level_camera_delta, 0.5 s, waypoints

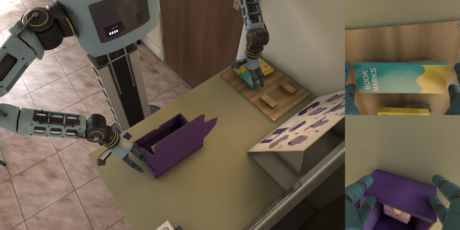R -175 882 399, 42 91 -6, -62 33 71, 88, tips 19 -52 131, 19 52 131, -19 52 131, -19 -52 131. L 296 916 810, 0 100 1, -52 -1 85, 112, tips 19 80 122, 19 -81 122, -19 -81 122, -19 80 122. Base. Camera 938, -4 83 55, 100 5 0

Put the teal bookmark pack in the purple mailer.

R499508502502499504499t500500500i500500500m500501501r500524501 L499484499t500489506i500518508m500517509r500484508 B500500500
